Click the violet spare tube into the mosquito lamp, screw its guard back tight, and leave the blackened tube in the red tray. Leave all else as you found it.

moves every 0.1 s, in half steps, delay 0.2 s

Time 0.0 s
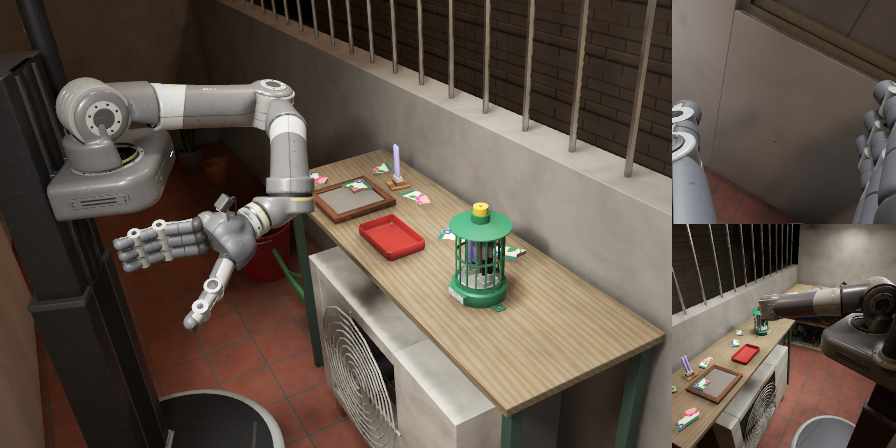C530 R418638461427517434433470567152t500408676i530590678m500590678r470590678e452617603

hold
B505500498
B518500491
B533500483
B544499478
B549499476
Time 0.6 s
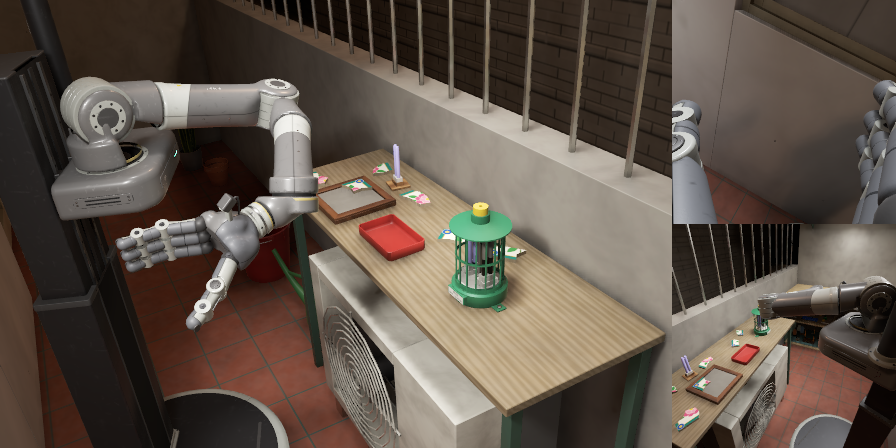C530 R421637460426517435434470568152t500408676i530590678m500590678r470590678e456617603

R498500498 B547499478
B537499482
R498500500 B522500489
hold
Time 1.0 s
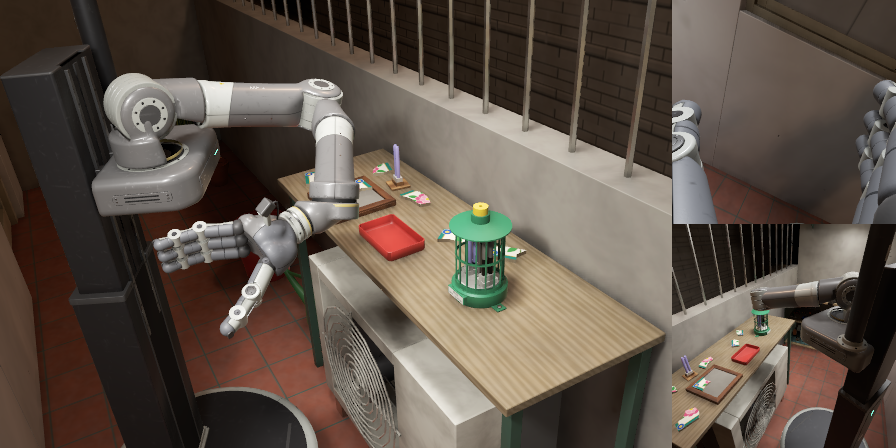C530 R436638456421516441439469573152t500408676i530590678m500590678r470590678e480617596

hold
hold
R502500500
hold
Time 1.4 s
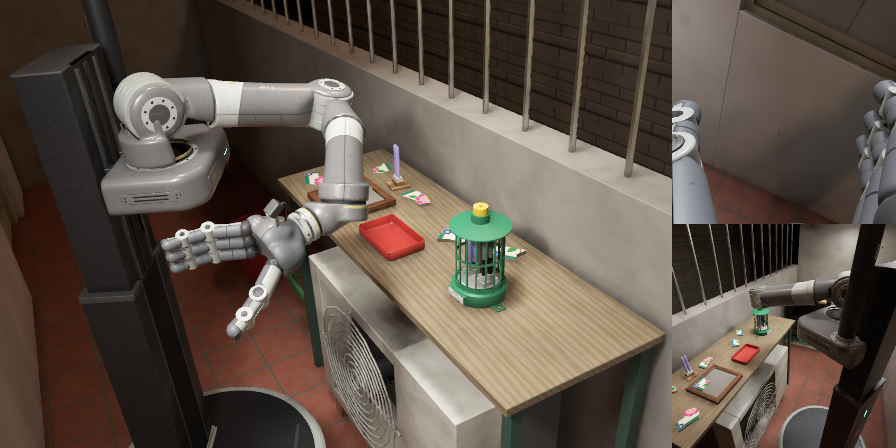C530 R437638455420517442440470574152t500408676i530590678m500590678r470590678e486617594

hold
hold
Ri500504498r500504498
Ri500515493r500515493
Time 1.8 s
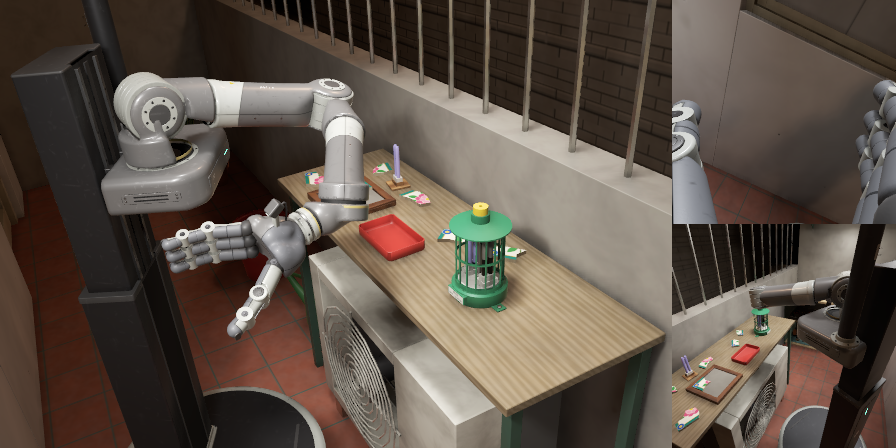C530 R438638455421517442440470574152t500408676i530590678m500590678r470590678e486617594

Ri500524487r500524487
Ri500527483r500527483
Ri500520485r500520485
hold
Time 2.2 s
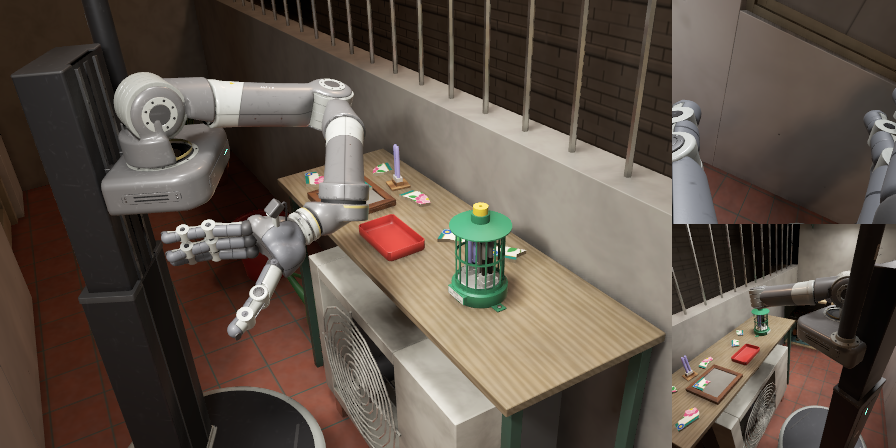C530 R438638455421517442440470574152t500408676i530609669m500590678r470609669e486617594

hold
hold
R510478508502500500500t500503500m500498500
R525456516505500497500t500511500m500489500
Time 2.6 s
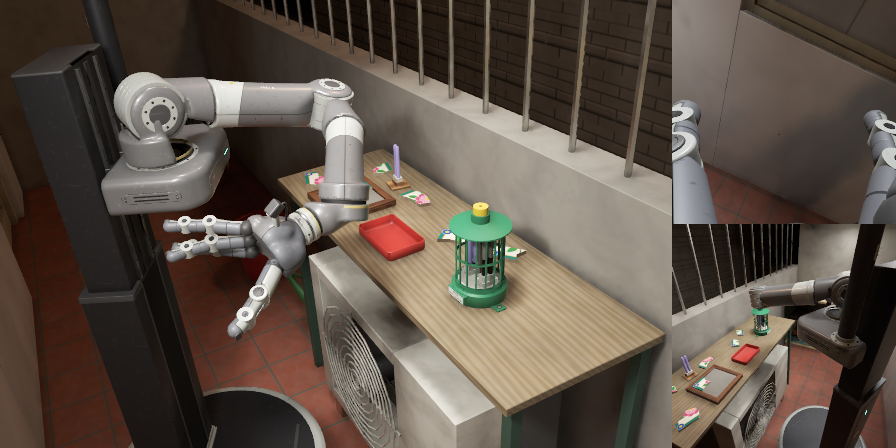C530 R438638455421517442440470574152t500407676i530624657m500590678r470624657e486617594

R548452535511500493500t500512500m500488500
R570458550514498490500t500510499m500490499
R583470560518498489500t500508499m500490499
R586482563522498488500t500507500m500489500
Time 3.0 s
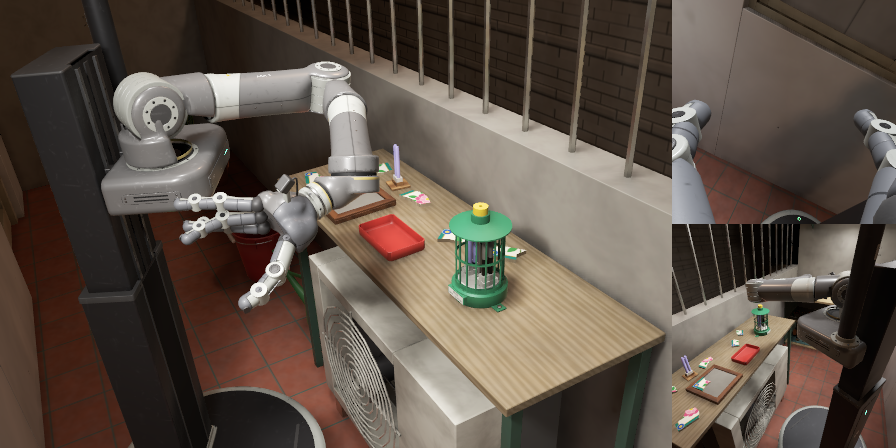C530 R446629461422523442438468571137t500418677i530624657m500578679r470624657e486608597

R588490562525496485500t500506500m500488500
R588494562527496483500t500507500m500488500e484408517
R588496562527496483500t500507500m500488500e485410506
R587500560529494482500t500508500m500488500
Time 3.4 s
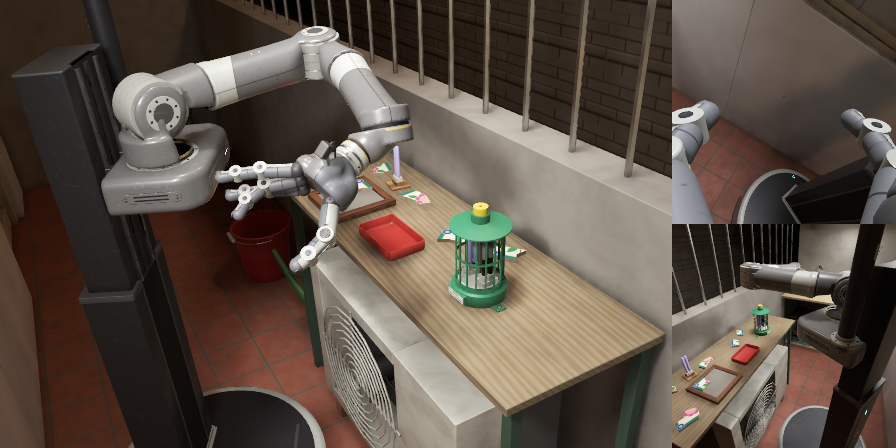C530 R465626475427541445432463563115t500426676i530624657m500565678r470624657e483590605

R587502560530494480500t500508499m500488500
R585504561530492480500t500509499m500488500
R583506560530492480500t500509500m500488500
R583508558530492478500t500510500m500488500
